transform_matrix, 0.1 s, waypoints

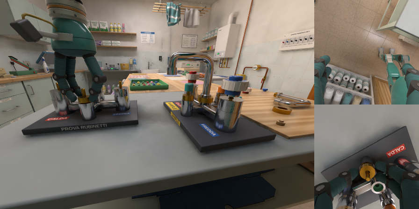R 496 -24 941, 3 3 -100, 70 71 4, 31, tips 0 -24 145, 12 23 147, -12 24 147. L 301 380 1116, 0 0 -100, 0 -100 0, 126, tips 0 75 145, 12 -74 147, -12 -74 147. Base. Head -30 20. Camera 184 -47 1010, 81 -47 -34, -50 -87 0
right matrix: -0.709 0.704 0.025 0.496 0.705 0.709 0.031 -0.024 0.004 0.040 -0.999 0.941; gripper: 0.031; thumb: 0.000 -0.024 0.145; index: 0.012 0.023 0.147; middle: -0.012 0.024 0.147
left matrix: 1.000 -0.001 0.004 0.301 -0.001 -1.000 0.003 0.380 0.004 -0.003 -1.000 1.116; gripper: 0.126; thumb: 0.000 0.075 0.145; index: 0.012 -0.074 0.147; middle: -0.012 -0.074 0.147
base: 0.000 0.000 0.000
head: -0.523 0.349

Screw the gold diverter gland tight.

right matrix: -0.709 0.705 0.025 0.495 0.705 0.708 0.031 -0.023 0.004 0.039 -0.999 0.940; gripper: 0.030; thumb: 0.000 -0.024 0.146
left matrix: 1.000 0.000 0.000 0.301 0.000 -1.000 0.000 0.380 0.000 0.000 -1.000 1.116
head: -0.529 0.349
